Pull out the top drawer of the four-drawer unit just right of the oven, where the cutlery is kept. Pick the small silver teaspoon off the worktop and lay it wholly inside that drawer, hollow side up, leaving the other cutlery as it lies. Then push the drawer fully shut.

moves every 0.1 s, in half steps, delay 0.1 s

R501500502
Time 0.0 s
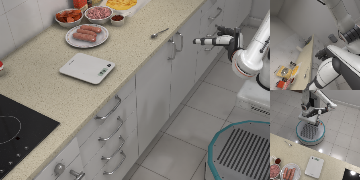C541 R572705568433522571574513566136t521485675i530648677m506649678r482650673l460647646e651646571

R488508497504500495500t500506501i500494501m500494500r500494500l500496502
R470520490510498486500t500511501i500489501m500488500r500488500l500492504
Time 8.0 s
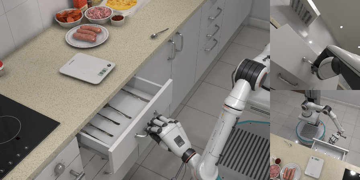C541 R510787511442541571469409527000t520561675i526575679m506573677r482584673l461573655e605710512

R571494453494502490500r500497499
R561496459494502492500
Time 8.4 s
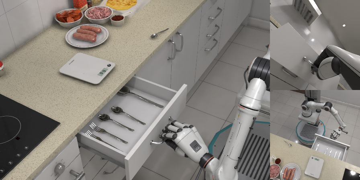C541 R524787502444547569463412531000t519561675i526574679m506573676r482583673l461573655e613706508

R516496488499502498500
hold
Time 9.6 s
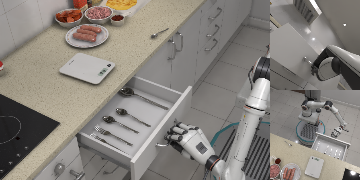C541 R527786499446549568462413532001t519556676i526580680m506578677r482588673l461577655e614706507

Ri503509499m500510501r500508500l499512500
Rr500502500l500508500
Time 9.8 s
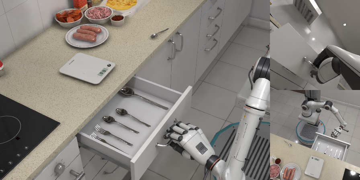C541 R527786499446549568462413532024t521544676i527588679m506591678r482597673l461590655e614706507

Ri502503499r500497500
Rr500496500
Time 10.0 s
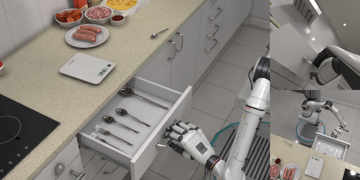C541 R527786499446549568462413532028t521542677i529590678m506592678r482598673l461594655e614706507

Rr500496500
R502498501r500496500
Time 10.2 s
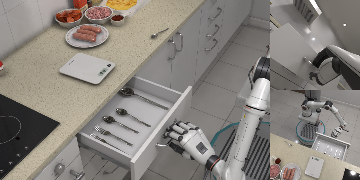C541 R527786499446549568462413532029t521541677i530591677m506592678r482595673l461595655e614706507

R514492493501496498500i501501501
R529484483502492499500r500499500
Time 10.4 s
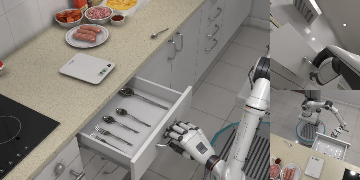C541 R527786499446549568462413532029t521541677i530592678m506592678r482593673l461595655e615705507

R539470477502490499500i500499500
R541460478502490499500i499499500
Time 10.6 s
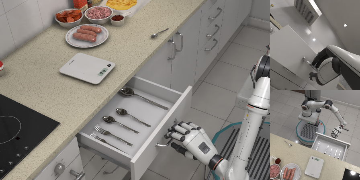C541 R531784497443548567460413529029t521541677i531592678m506592678r482592673l461595655e618701507

R531446484498494501500
R522436489495496503500
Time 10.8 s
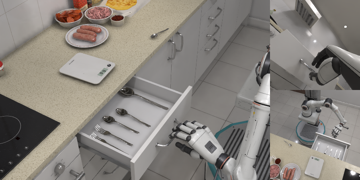C541 R534781495441548565459413527029t521541677i530592678m506592678r482592673l461595655e620699507

R511446497495498503500
R506462500496500501500
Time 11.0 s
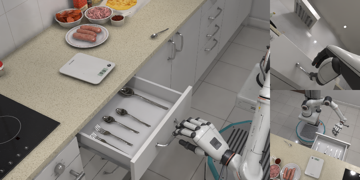C541 R537772493439549563460413529029t521541677i530591678m506592678r482592673l461595655e624691510

R502482501
hold
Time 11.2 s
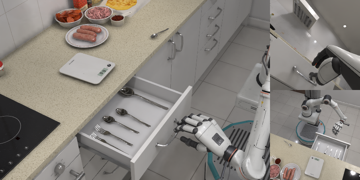C541 R538769493439550562460414530029t521541677i530591678m506592678r482593673l461595655e624689511

R501498502
hold
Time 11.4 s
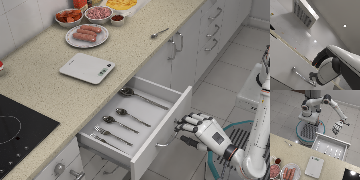C541 R538769493439550562460414530029t521541677i530591678m506592678r482593673l461595655e624689510

Ri500501500
Rt500494501i500509502m500495497r500499499
Rt500477503i498527503m501478480r501484489l501493498
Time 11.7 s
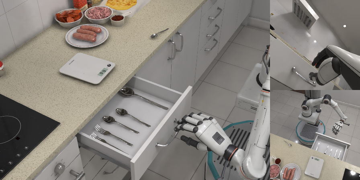C541 R538769493439550562460413530029t521541677i530592678m506592678r482592673l461595655e624689510

Rt500463502i494542501m502471455r503464462l507472483
Rt500453497i493541497m502481444r503468441l510459455
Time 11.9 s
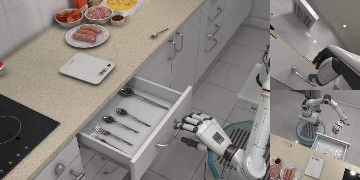C541 R538769493439550562460413530053t521520680i527619682m507569654r484572657l464583651e624689510

Rt500466496i494528495m502493452r502485443l507471441
Rt500480496i497514496m501500476r500501467l502490455
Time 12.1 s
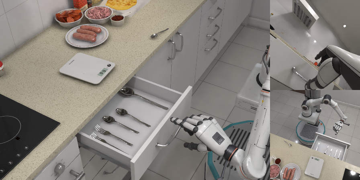C541 R538769493439550562460413530090t521491677i522643678m508563616r485555612l470554610e624689510

Rm500499490r500502483l499503479
Rl501500494
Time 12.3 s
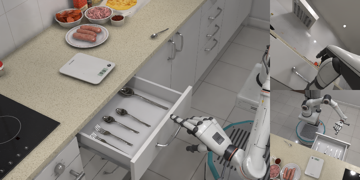C541 R538769493439550562460413530099t521485675i521648676m509562607r485558599l470555590e624689510

Rr501499495l501500497
Rm500500499l501500497
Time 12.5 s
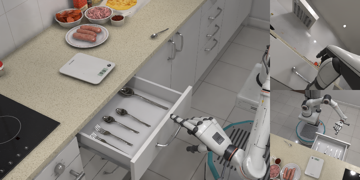C541 R538769493439550562460413530099t521485675i521648676m508562606r486557595l470555589e624689510

Rr500500499l500500497
Rl500500498
Rl500500498
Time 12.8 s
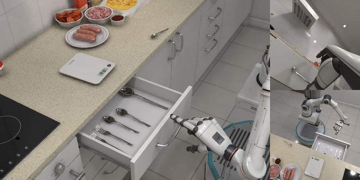C541 R538769493439550562460413530099t521485675i521648676m509562606r486557594l470555585e624689510

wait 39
R499496504t500502501
R496488524498506491500t500512502i500494502
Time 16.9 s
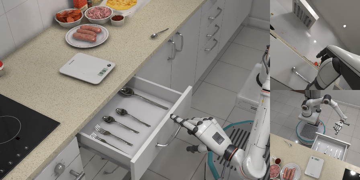C541 R538769493439550562460413530099t521485675i521648676m509562606r486557594l470555585e624689511

R491476547496514482500t500517502i500489502
R487462571493520473500i500488501
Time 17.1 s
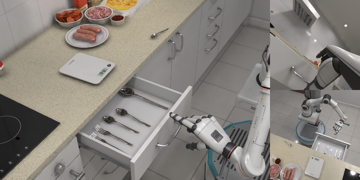C541 R537767498446554565456416533085t521496677i521642678m509562606r486557594l470555585e624685514

R486452591487524463500t500509500i500489500
R487448602482524460500t500509499i500490499
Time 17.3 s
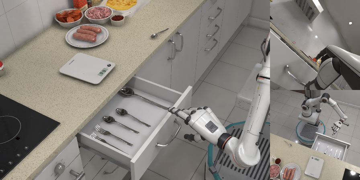C541 R536762507460563566449424540074t521502677i521634678m509562606r486557594l470555585e623677521

R491450603479522461500t500509500i500488500
R492452606479518463500t500510500i500488500
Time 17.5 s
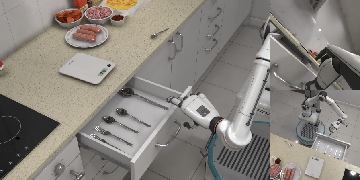C541 R536759516471571565443433548067t521507677i521628678m509562606r486557594l470555585e623672526

R494454608477514463500t500511500i500487500
R497458611474510466500i500488495
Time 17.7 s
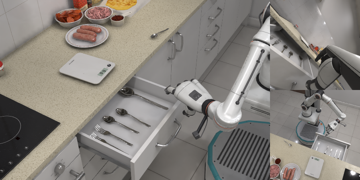C541 R536754529490581558437450559054t521514677i521618678m509562606r486557594l470555585e625661542

R496460613474506472500t500508496i500488487
R498464615475502477500t501508490i502488479
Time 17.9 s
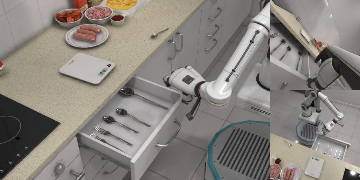C541 R536750541501587549433464565044t521520676i522608672m509562606r486557594l470555585e629655553

R499470612476500481500t501510482i502490484
R496476613477500485500t501506486i502490492
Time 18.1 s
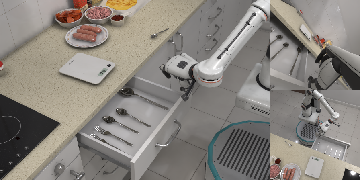C541 R536747553508591541431476568033t522527667i523600658m509562606r486557594l470555585e634650562

R496482615478498488500t500503491i501490499
R497486617477498492500t501507494i500495500
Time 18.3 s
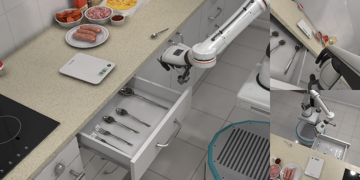C541 R535746562512593534430483569028t523530659i524596656m509562605r486557594l470555585e636649566

R497488617479498494500t502511496i501495500
R495492619480498497500t502510497i501496500
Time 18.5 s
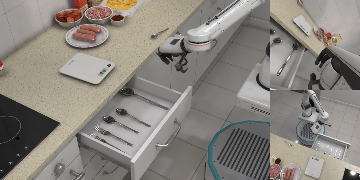C541 R535745577516596524429494570020t523536655i524593657m509562605r486557594l470555585e643647574

R495496617482500499500t501507499
R495496617483500502500t500502500i500498500
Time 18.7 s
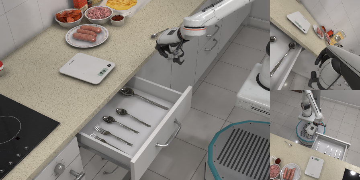C541 R534745588517597516428501570013t524541655i525590657m509562605r486557594l470555585e646646577

R495496619485500502500t500501500
R495500617486500505500t500502500
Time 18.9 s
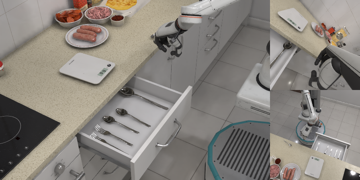C541 R533744598517598511428505569012t524542655i525589657m509562605r486557594l470555585e648646578

R495500617487500509500t500499499i500498499
R496500615489502511500t500503499i500495498m500500498r500500498l500501498
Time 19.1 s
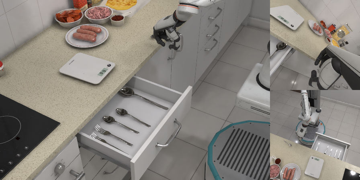C541 R532745613515599503428509569011t524543654i525589657m509562605r486557594l470555585e648646581

R496500615491502512500t500501500i500499500m500501500r500500499l500501500
R498500615492502512500t500504499i500497499m500500499r500500498l501500499
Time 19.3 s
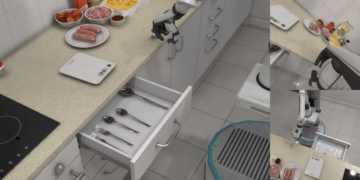C541 R531745622512599499428509569010t524543654i525587656m509562604r486557593l469556584e648646581

R498500613492502512500t500501501i500502501m500500502r500500501l501500501
R500500614494502515500
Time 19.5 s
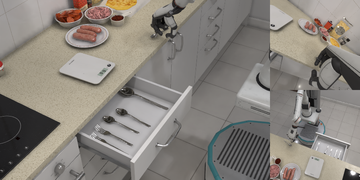C541 R530745637506600494428509569008t524545654i525587656m509562604r486557592l470556584e645646585

R503502611498502516500l500500501
R507502605500502516500
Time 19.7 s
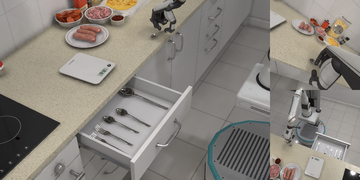C541 R529745648501600492428506569009t524545655i525589657m509561606r486557594l470556584e643647588

R507502597502504517500
R508502577503504513500
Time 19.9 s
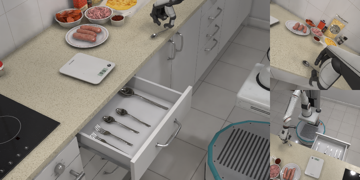C541 R530745659494599491428502570009t524545655i525589657m509561606r486557594l470556585e642647590

R506502553504502509500
R503500526
